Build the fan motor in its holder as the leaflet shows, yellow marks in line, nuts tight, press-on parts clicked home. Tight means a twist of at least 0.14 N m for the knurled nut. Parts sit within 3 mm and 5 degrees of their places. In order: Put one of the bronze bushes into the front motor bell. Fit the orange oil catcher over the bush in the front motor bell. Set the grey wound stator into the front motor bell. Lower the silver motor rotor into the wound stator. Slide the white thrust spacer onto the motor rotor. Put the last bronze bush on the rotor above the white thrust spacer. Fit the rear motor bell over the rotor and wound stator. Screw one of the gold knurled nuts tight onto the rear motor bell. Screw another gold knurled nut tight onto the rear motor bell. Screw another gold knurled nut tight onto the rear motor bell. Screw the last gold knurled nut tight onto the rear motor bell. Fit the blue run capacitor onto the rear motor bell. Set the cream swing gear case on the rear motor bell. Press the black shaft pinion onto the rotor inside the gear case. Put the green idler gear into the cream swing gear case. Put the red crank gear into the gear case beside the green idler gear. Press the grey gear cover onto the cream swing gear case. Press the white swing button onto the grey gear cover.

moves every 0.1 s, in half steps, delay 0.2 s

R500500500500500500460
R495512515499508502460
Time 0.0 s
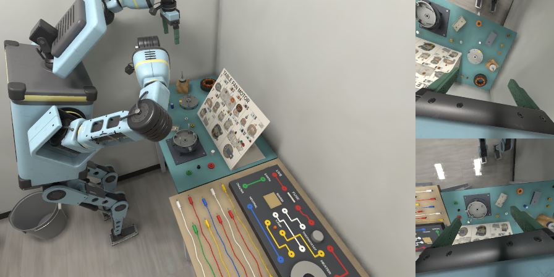C548 R452660447500600501449499586110e464620371 L460640534500600500449500586110e387608524

R484528539496520505460
R472546564494530511460
R463560582493538514460e508504584
R460566592495544515468e505510591
R459566594496546516500e502516588
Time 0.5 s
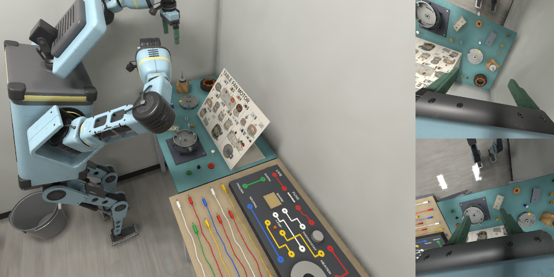C548 R447669459492600497468500595050e465621385 L460640534500600500449500586110e387608524

R459566594500544517500
R459566594501544515500
R461566596503546516500
R461566596505546517500e490536573
R460566598506544517500
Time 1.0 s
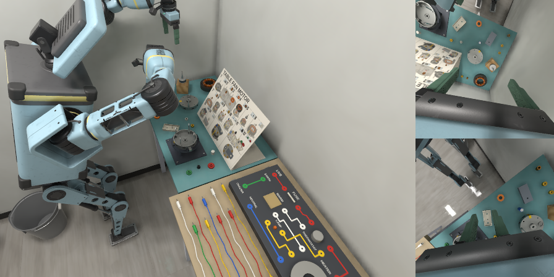C548 R435687485476597502511501599032e465628408 L460640534500600500449500586110e387608524

R462564599507544515500
R462566599508546514500
R464566600510546514500
R464564600512544515500e475544557
R466564598512544513500e469540557
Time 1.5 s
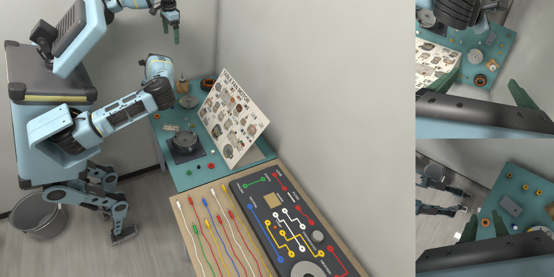C548 R424706512466592519551501586032e460641427 L460640534500600500449500586110e387608524

R465564600513546511500
R466564598514546509500
R470558587514540509500
R479542569512532507500
R489526543509520503500
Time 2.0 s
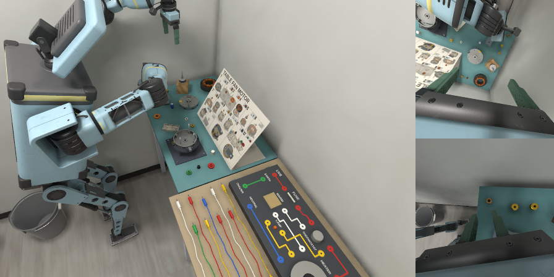C548 R415723538469585542581501559032e450652443 L460641535500600500449500586110e387607524

R498510518
hold
R502498501
hold
R497512501500502500500
R493528506
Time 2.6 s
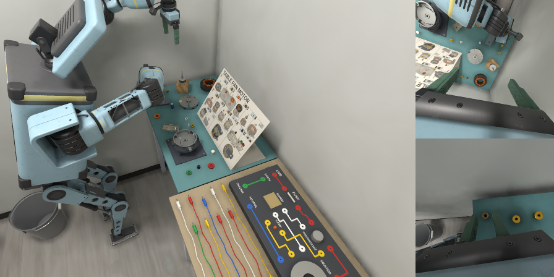C548 R413726544471583548586500551032e446655446 L460640534500600500449500586110e387607524

R493534506
R499526504
R500518500
R501516498
R500516500
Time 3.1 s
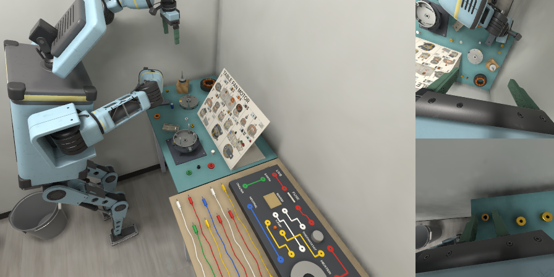C548 R412732545471583548586500551032e445660448 L460640534500600500449500586110e387607524

R500516500
R500516500
hold
hold
hold
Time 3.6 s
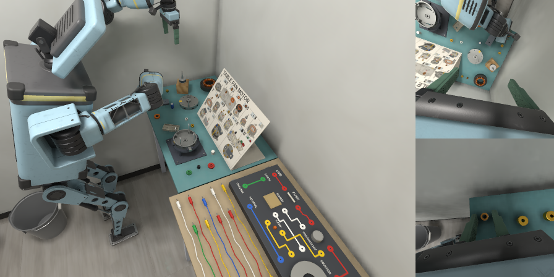C548 R412734545471582549586500551032e445661448 L460640534500600500449500586110e387607524

R500514500
R499504502497500497500
R499492502495500496468
R499490502
hold
hold
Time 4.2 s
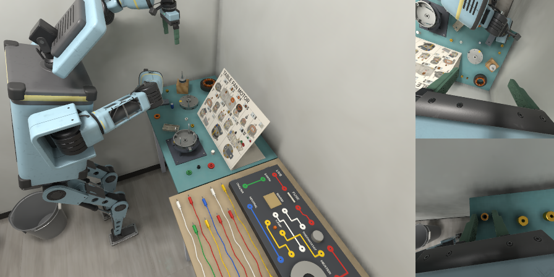C548 R412733545472584547586500551021e444659449 L460641535500600500449500586110e387607524

hold
hold
R502476494
R508452484500498500500
R524446462500494500500e539454463
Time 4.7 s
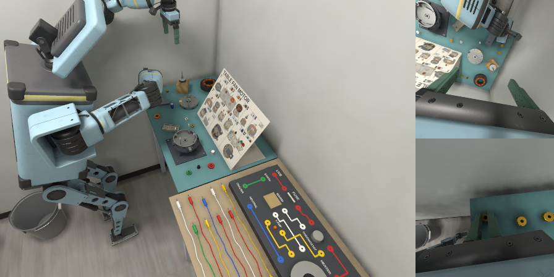C548 R412731545472584547586500551014e445658448 L460640535500600500449500586110e387607524

R538456437499492502500e553456443
R552462417499490502500
R558464404502488501500
R559470398499488502500
R560466399499488502500
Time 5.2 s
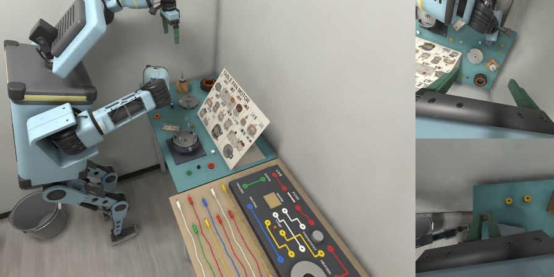C548 R423719527469583546582499557014e459647431 L460640534500600500449500586110e387607524

R560466399500488500500
R559466398500488500500
R559464398497488501500e527488391
R559464398497488501500e519492396
R560464399499488502500e512498392
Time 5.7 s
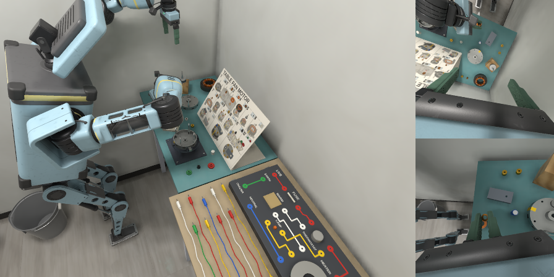C548 R440709499464583542576499565014e471643401 L460640534500600500449500586110e387607524

R560464399499488502500e505502393
R563466397499488502500e498500401
R563472397500488500500
R565476398500490500500
R566480401497490501500
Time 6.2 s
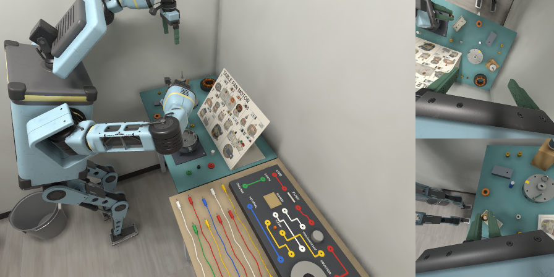C548 R457700471460583539569499573014e471643373 L460640534500600500449500586110e387608524

R565484403497488501500
R561490409499488502500e484506445
R550504427499492502500e487502461
R536522449e492508476
R518546475498498499500
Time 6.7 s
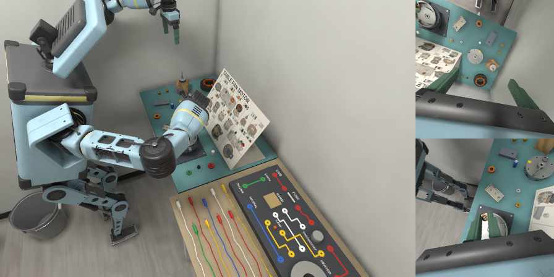C548 R473696447456583535562500579014e467646356 L460640534500600500449500586110e387607524

R505566491498498499500
R503568499
R500564500
R500538500
hold
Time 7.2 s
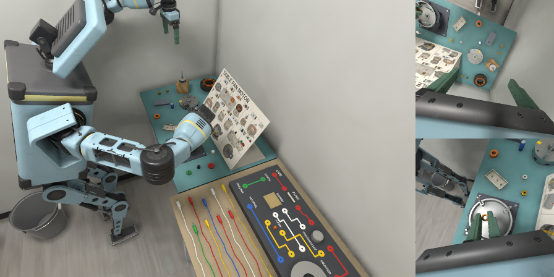C548 R476712443455583534561500580014e467652356 L460640534500600500449500586110e387607524

hold
hold
R508510503
R515520505
R511518506
R503510503
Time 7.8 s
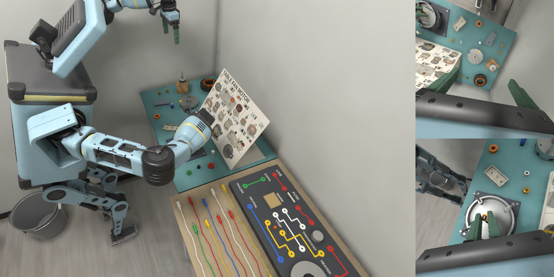C548 R477715444456583534561500580014e468654357 L460640534500600500449500586110e387607524

R500508500
R501510498
R501512498
R501512498
hold
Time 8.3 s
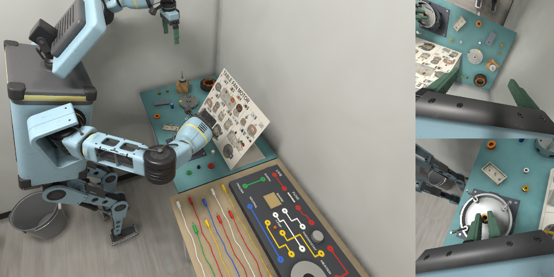C548 R478717445456583534561500580014e468654358 L460640534500600500449500586110e387607524

hold
R501502498
R501494498
R503492497
R503494497
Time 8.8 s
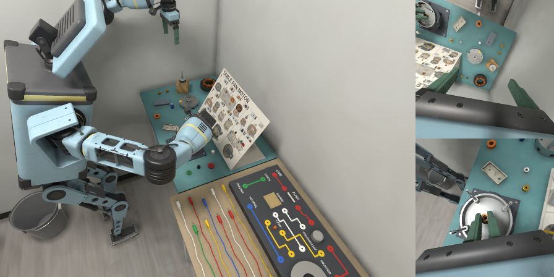C548 R478717444456583534561500580014e468654358 L460641534500600500449500586110e387608524

R503498497
hold
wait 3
R499502502
R499506502
R500510500
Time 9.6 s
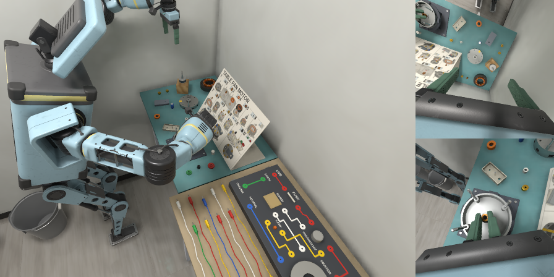C548 R478716444456583534561500579014e468654358 L460640534500600500449500586110e387607524

R500514500
R500514500e502500505
R501514498
hold
hold
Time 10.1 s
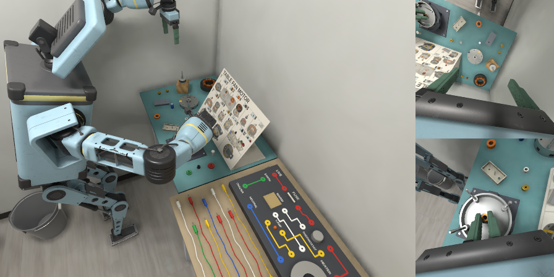C548 R478717444457584534560499580014e468654358 L460640534500600500449500586110e387608524

R501502498
R501494498
R501492498
R501494496
hold
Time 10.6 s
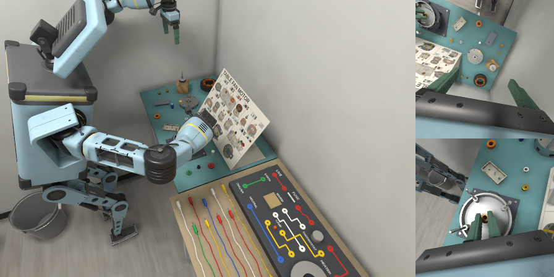C548 R478717444456583534561500580014e468654358 L460640534500600500449500586110e387608524

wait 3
R500502500
R500506500
R500512500
R500516500
R500516500
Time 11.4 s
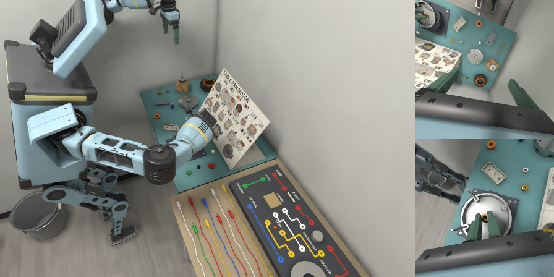C548 R478717444456583534561500580014e468654358 L460640534500600500449500586110e387608524

hold
hold
hold
R501504498
R500500500501500503510
hold
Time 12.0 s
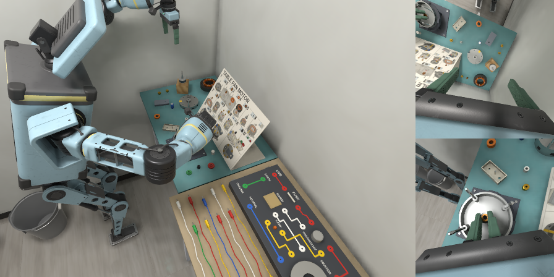C548 R478718444457584534561499580014e468654358 L460640534500600500449500586110e387608524

hold
hold
hold
hold
R503494499
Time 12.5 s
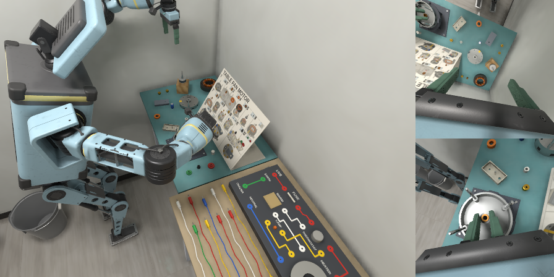C548 R478718444456583534560500580024e468654358 L460640534500600500449500586110e387608524

R503468499
R502438501
R499422502e496466494
R496422505500498500500e497462501
R488438515495490496500e503470516
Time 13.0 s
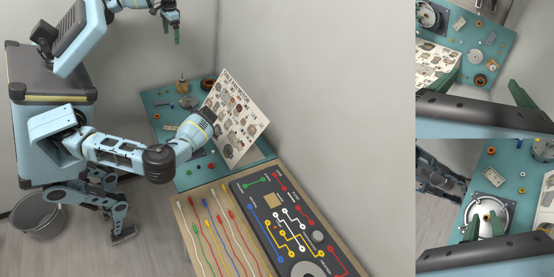C548 R479706444456583534561500580024e468650357 L460640534500600500449500586110e387608524

R476462530493480491526e511476540
R460486556491470484500e516472568
R446504578489464479500
R436524587487460476500
R434538587491458473500
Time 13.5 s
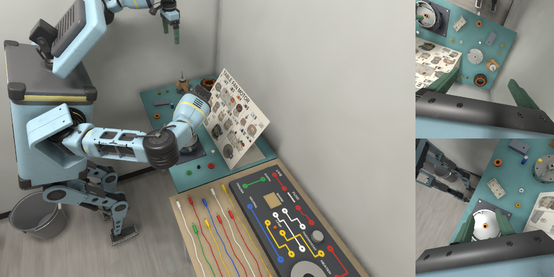C548 R470698456460590519542500591050e471642371 L460640534500600500449500586110e387607524

R436552583495456473500
R438564582497456473500e492498614
R440568578498456471500
R438568577500456470500
R435564579503458474500
